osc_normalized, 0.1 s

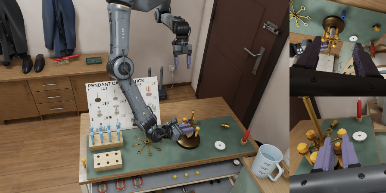R 409 -228 154, 59 78 -21, 79 -61 1, 19. L 254 6 354, 27 -30 -91, 75 66 0, 60. Base. Camera 592 -1057 1016, -37 69 -63, 87 49 2

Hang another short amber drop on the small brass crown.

[-0.002, -0.004, 0.000, 0.000, 0.000, 0.000, 0.28, 0.000, 0.000, 0.000, 0.000, 0.000, 0.000, -0.28, 0.000, 0.000, 0.000]
